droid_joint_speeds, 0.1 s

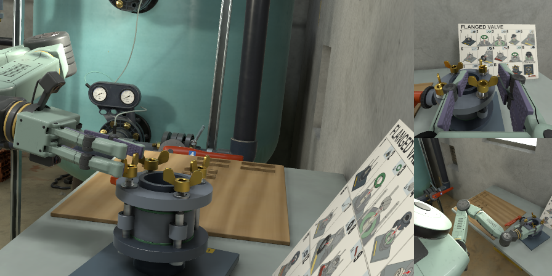R joints -49 106 87 142 -18 -80 81, 741 -163 187, 97 -19 -13, -19 -98 0, 52. Torso joints 580. Base. Camera 921 -909 376, -9 98 -20, 99 10 8

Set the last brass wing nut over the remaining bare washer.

[0.02, -0.04, 0.09, 0.01, 0.09, -0.02, -0.03, 0.65, 0.000, 0.000, 0.000, 0.00]
